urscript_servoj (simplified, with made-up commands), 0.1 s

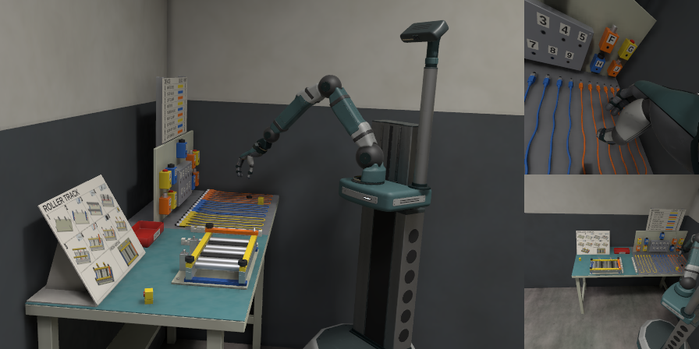R joints 62 29 107 5 16, 356 -515 136, 17 4 -98, 25 -97 1, 38, tips 15 20 124, 24 73 126, 6 73 126. Torso joints 645. Base. Camera 1641 1640 628, -53 -83 -19, -84 53 4
servoj([1.0896, 0.5059, 1.8711, 0.0910, 0.2860])
rq_move(155)
set_thumb([0.015, 0.020, 0.124])
set_index([0.024, 0.073, 0.126])
set_middle([0.006, 0.073, 0.126])
set_torso([0.645])
set_base([0.000, 0.000, 0.0000])

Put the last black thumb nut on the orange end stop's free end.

servoj([1.1660, 0.5451, 1.8000, 0.1435, 0.0724])
rq_move(154)
set_base([0.000, 0.000, 0.0003])
